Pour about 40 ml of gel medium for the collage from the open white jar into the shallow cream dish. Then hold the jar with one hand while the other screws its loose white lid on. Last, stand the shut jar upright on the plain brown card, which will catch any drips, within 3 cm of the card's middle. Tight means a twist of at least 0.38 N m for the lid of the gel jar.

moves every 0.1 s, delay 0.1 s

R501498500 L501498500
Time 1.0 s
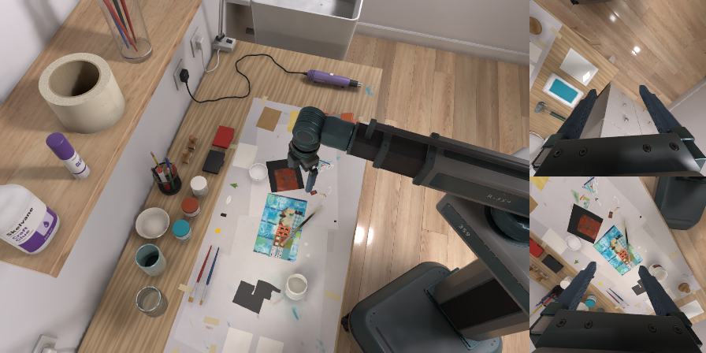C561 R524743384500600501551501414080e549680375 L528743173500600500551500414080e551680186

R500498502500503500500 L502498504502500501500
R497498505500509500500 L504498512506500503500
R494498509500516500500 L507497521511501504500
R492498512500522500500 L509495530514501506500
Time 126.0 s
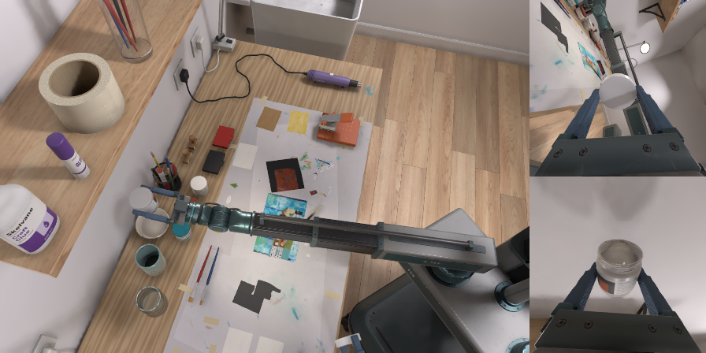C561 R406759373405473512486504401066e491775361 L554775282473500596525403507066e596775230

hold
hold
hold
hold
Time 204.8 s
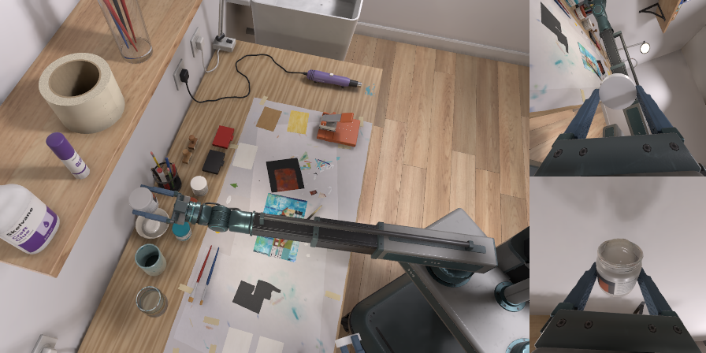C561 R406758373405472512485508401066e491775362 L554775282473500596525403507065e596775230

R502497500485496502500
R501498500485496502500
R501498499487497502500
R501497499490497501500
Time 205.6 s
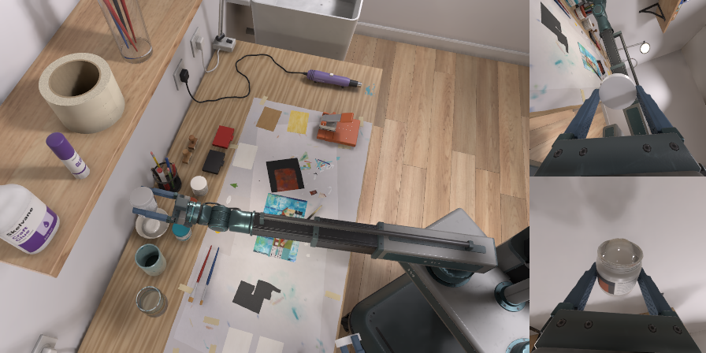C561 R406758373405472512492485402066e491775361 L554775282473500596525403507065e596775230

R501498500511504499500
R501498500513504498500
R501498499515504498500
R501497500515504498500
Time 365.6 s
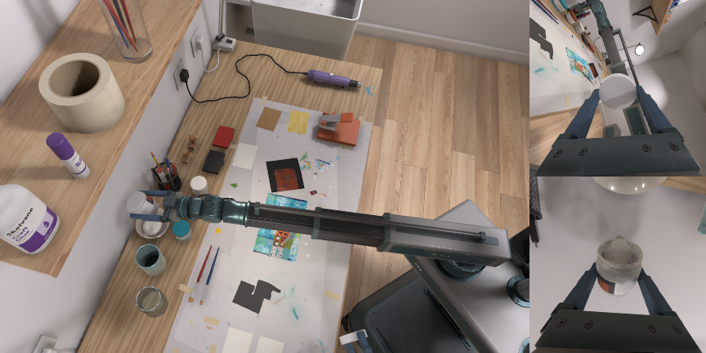C561 R404775373404526514486500401066e490758361 L554758282473500596525403507065e596758230

R486462505502500516500
R495488502501500504500
R517532495498500484500
R507506497499500496500
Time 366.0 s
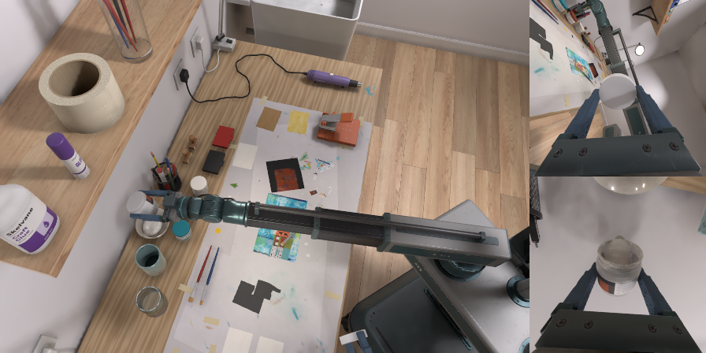C561 R404775373404526514486500401066e490758361 L554758282473500596525403507065e596758230

R486462504502500516500
R495488502501500504500
R517532496498500484500
R507506498499500496500
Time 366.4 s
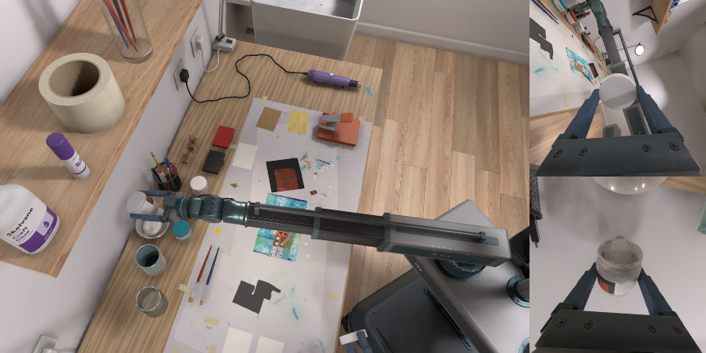C561 R404775373404526514486500401066e490758361 L554758282473500596525403507065e596758230

R486462504502500516500
R495488502501500504500
R517532495498500484500
R507506498499500496500
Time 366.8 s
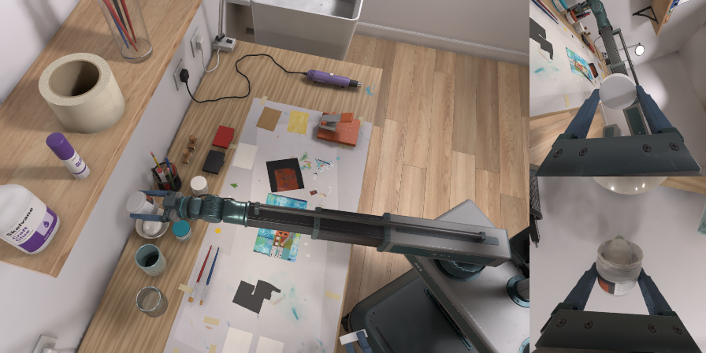C561 R404775373404526514486500401066e490758361 L554758282473500596525403507065e596758230

R486462504502500516500
R495488502501500504500
R517532495498500484500
R507506498499500496500
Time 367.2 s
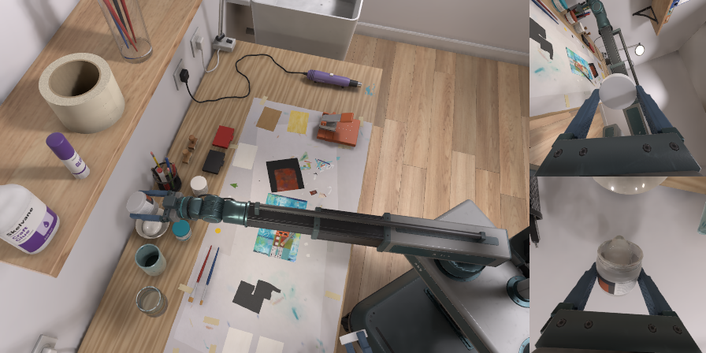C561 R404775373404526514486500401066e490758361 L554758282473500596525403507065e596758230

R486462504502500516500
R495488502501500504500
R517532495498500484500
R507506498499500496500
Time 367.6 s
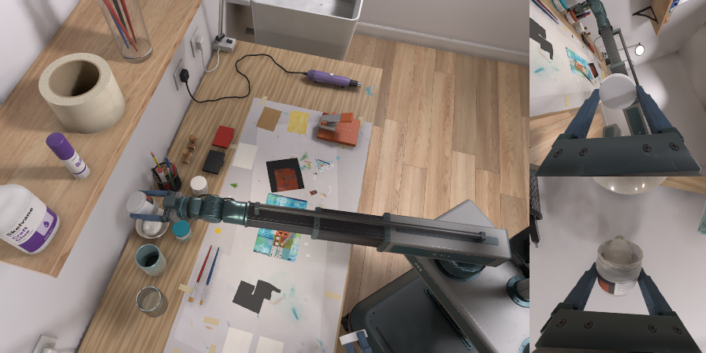C561 R404775373404526514486500401066e490758361 L554758282473500596525403507065e596758230

R486462504502500516500
R495488502501500504500
R517532495498500484500
R507506498499500496500
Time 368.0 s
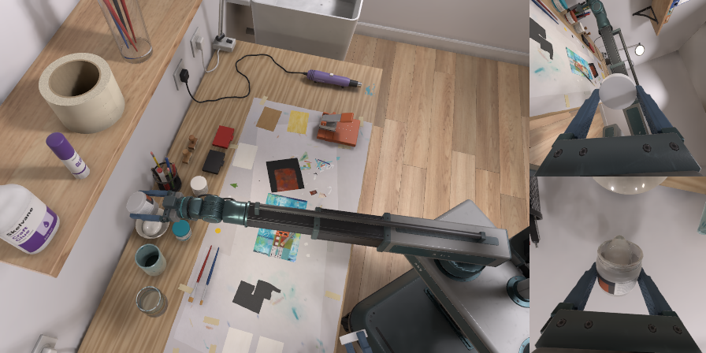C561 R404775373404526514486500401066e490758361 L554758282473500596525403507065e596758230

R486462504502500516500
R495488502501500504500
R517532495498499484500
R507506498499500496500
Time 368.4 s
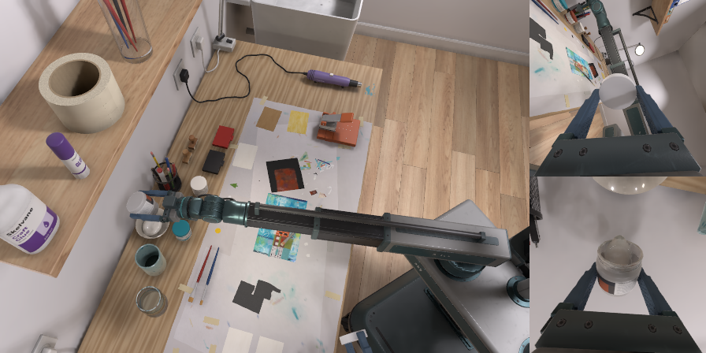C561 R404775373404526513486500401066e490758361 L554758282473500596525403507065e596758230

R486462504502500516500
R495488501501500504500
R517532496498500484500
R507506498499500496500
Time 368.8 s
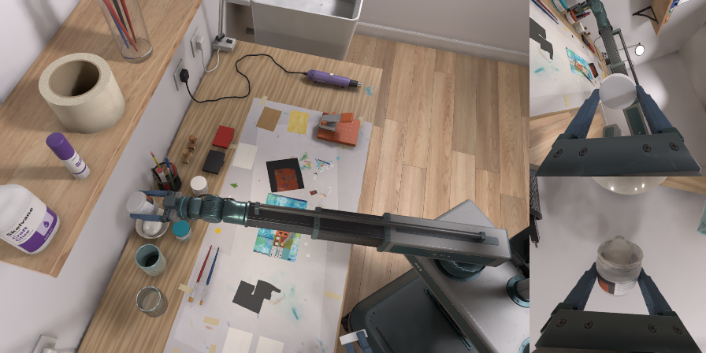C561 R404775373404526514486500401066e490758361 L554758282473500596525403507065e596758230

R486462504502500516500
R495488502501500504500
R517532495498500484500
R507506498499500496500
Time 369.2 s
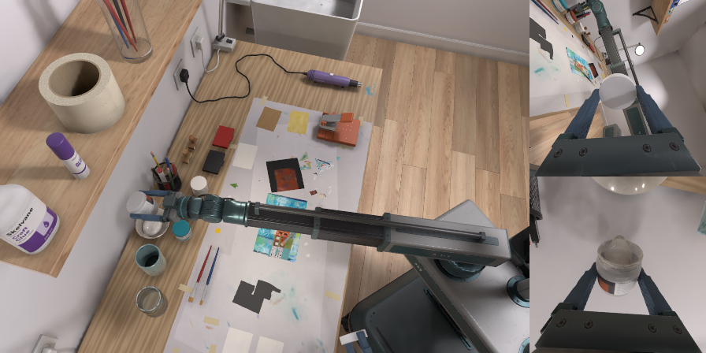C561 R404775373404526513486500401066e490758361 L554758282473500596525403507065e596758230

R486462504502500516500
R495488502501500504500
R517532495498500484500
R507506498500500496500
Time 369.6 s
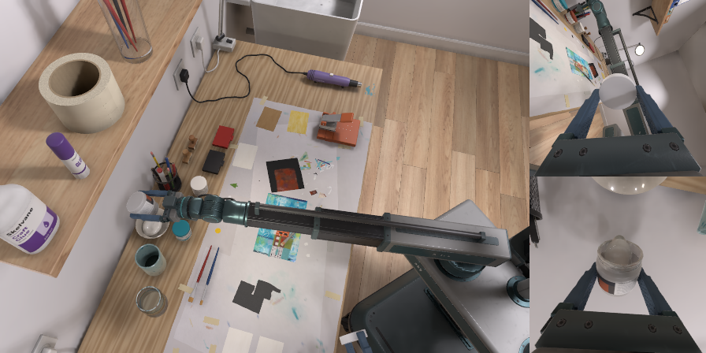C561 R404775373404526514486500401066e490758361 L554758282473500596525403507065e596758230

R486462504502500516500
R495488502500500505500
R517532495498500484500
R507506498500500496500
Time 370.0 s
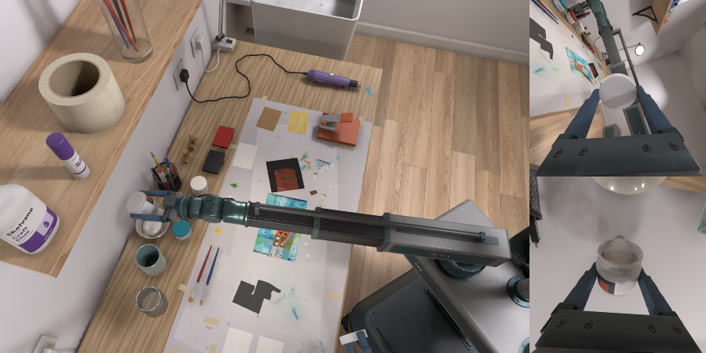C561 R404775373404526513486500401066e490758361 L554758282473500596525403507065e596758230

R484460505502500517500
R488476504501500510500
R506517498499500491500
R512525496498500487500
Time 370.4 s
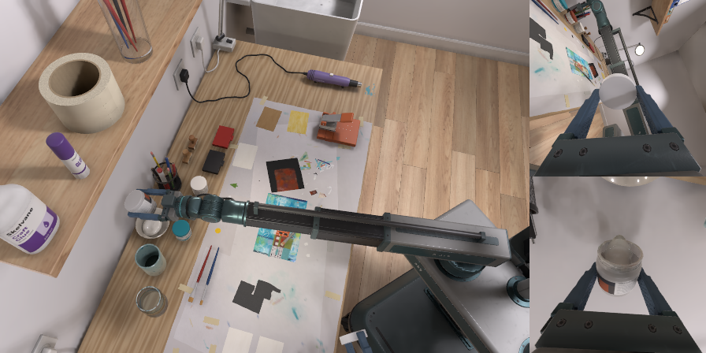C561 R402772374403521514486500401066e488758362 L554758282473500596525403507065e596758230

R506511498
R502501500
hold
hold
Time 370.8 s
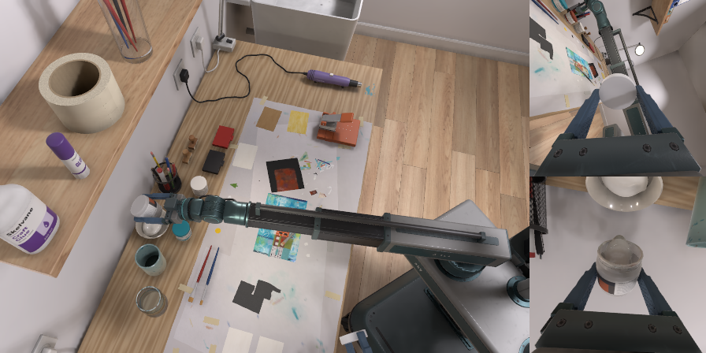C561 R403775373404526513486499401066e489758361 L554758282473500596525403507065e596758230

hold
hold
R493473502502500511500
R489459503503500518500
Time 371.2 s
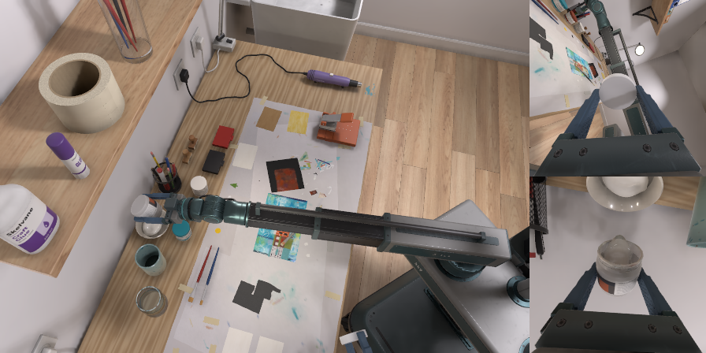C561 R402772374403521514486500401066e488758362 L554758282473500596525403507065e596758230

R504498499500500500500
R521539494497500481500
R508509498499500495500
R486463504503500516500
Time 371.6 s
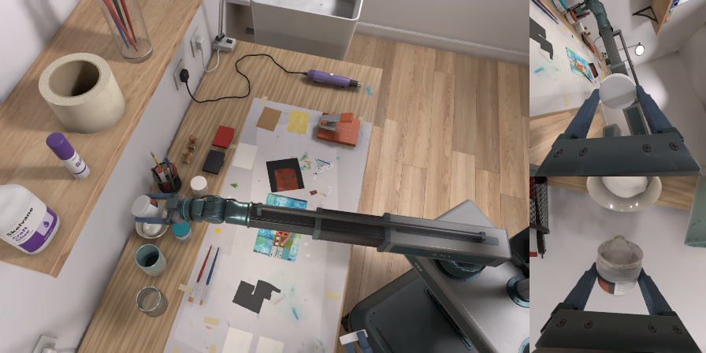C561 R404774373404525513486499401066e490758361 L555758282473500596525403507065e596758230

R495488502501500504500
R517532495498500484500
R508506498499500496500
R486462504502500516500
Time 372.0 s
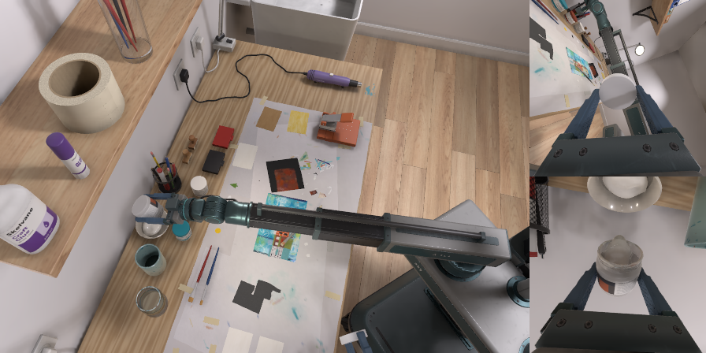C561 R405774373404525514486500401066e490758361 L555758282473500596525403507065e596758230

R495488502501500504500
R516532495498500484500
R507506498499500496500
R486462504502500516500
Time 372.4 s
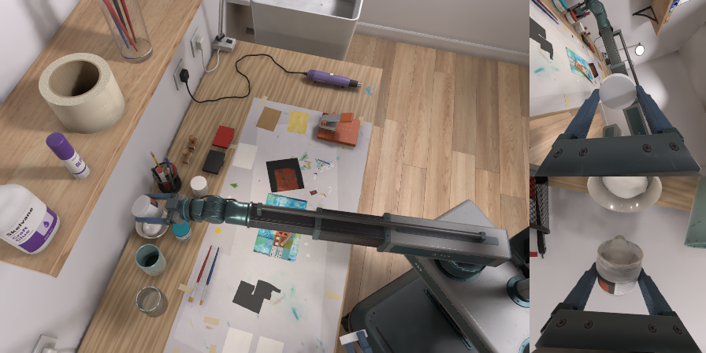C561 R404774373404525514486500401066e490758361 L555758282473500596525403507065e596758230

R496488502501500504500
R517532495498500484500
R507506498499500496500
R485462504502500516500
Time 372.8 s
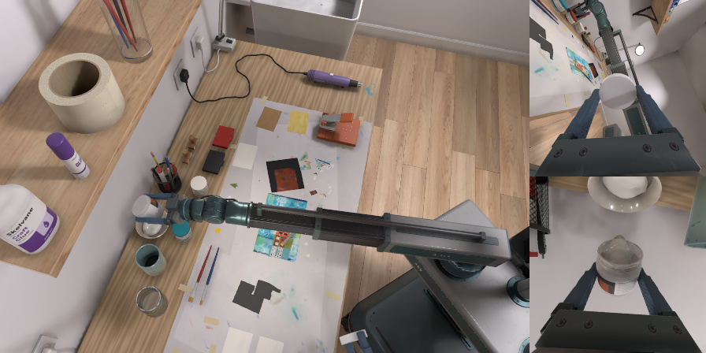C561 R405774373404525514486500401066e490758361 L555758282473500596525403507065e596758230

R495488502501500504500
R517532495498500484500
R508506498499500496500
R486462504502500516500
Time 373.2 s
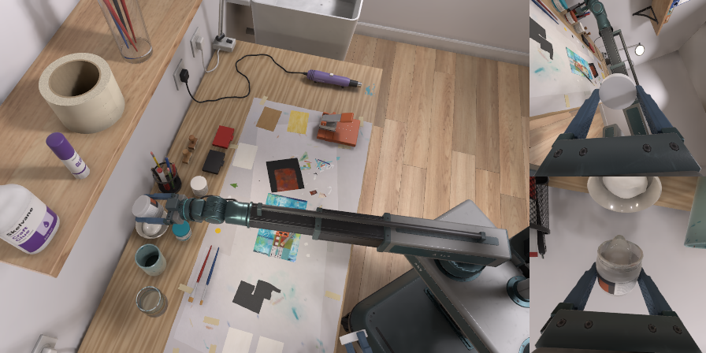C561 R405774373404525514486500401066e490758361 L555758282473500596525403507065e596758230

R495488502501500504500
R516532495498500484500
R507506498499500496500
R486462504502500516500
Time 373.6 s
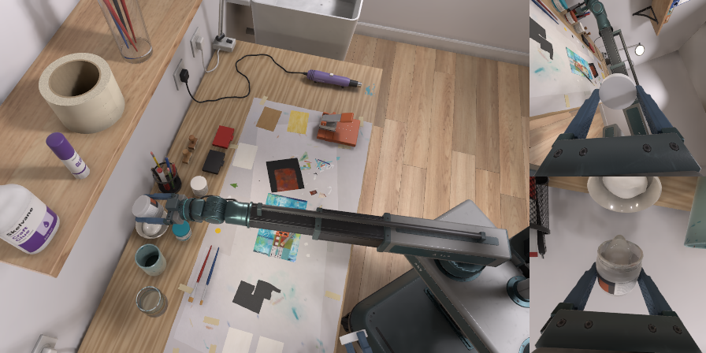C561 R404774373404525514486500401066e490758361 L555758282473500596525403507065e596758230

R495488502501500504500
R517532495498500484500
R507506498499500496500
R486462504502500516500
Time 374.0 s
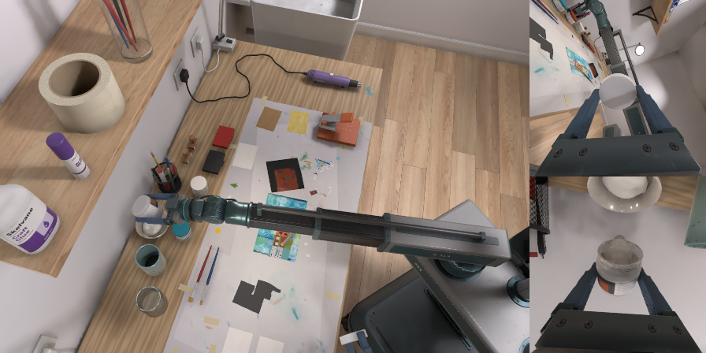C561 R405774373404525514486500401066e490758361 L555758282473500596525403507065e596758230

R495488502501500504500
R517532495498499484500
R507506498499500496500
R486462504502500516500
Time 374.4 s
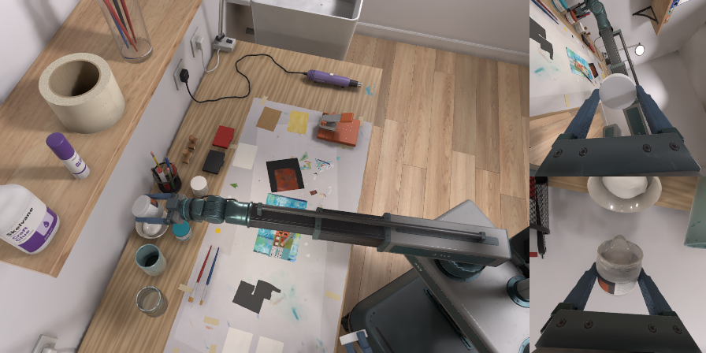C561 R405774373404525513486500401066e490758361 L555758282473500596525403507065e596758230

R495488501501500504500
R517532495498500484500
R507506498499500496500
R486462505502500516500
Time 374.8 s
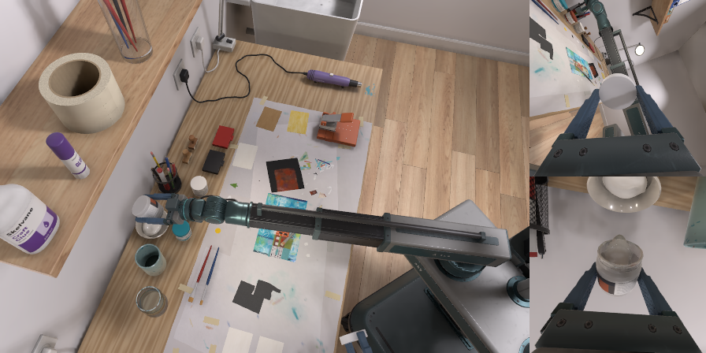C561 R405774373404525513486500401066e490758361 L555758282473500596525403507065e596758230

R495488502501500504500
R517532495498500484500
R507506498499500496500
R486462504502500516500
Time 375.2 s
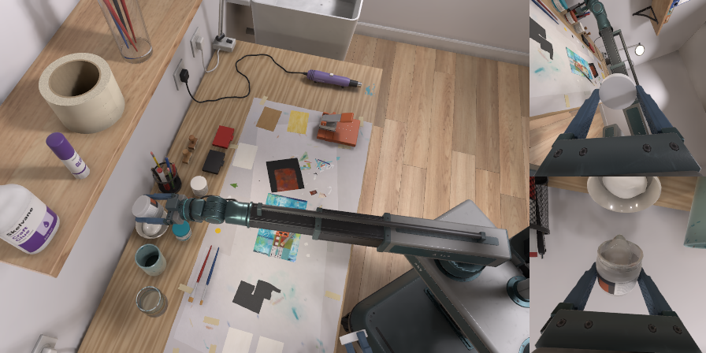C561 R405774373404525513486500401066e490758361 L555758282473500596525403507065e596758230

R495488502501500504500
R517532495498500484500
R507506498499500496500
R486462504502500516500
